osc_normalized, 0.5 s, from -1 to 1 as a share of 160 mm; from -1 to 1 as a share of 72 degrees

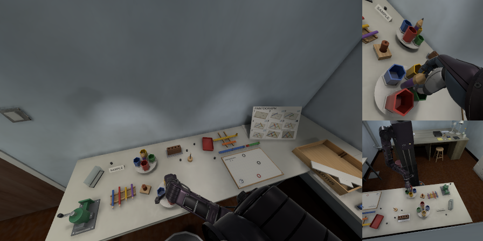R 380 -117 144, 0 0 -100, 98 -21 0, 28, tips 13 18 105, 21 59 106, 5 59 105, -9 36 47, -18 35 43. Base. Head -31 42. Camera 121 -44 874, 64 -38 -67, -51 -86 0

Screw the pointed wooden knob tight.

[-0.010, 0.010, 0.001, 0.004, -0.001, 0.769, 0.12, 0.000, 0.000, 0.000, -0.006, 0.005, -0.003, 0.000, 0.007, 0.000, 0.004, -0.012, 0.037, 0.002, -0.016, 0.034, 0.000, 0.000, 0.000, 0.000, 0.000]
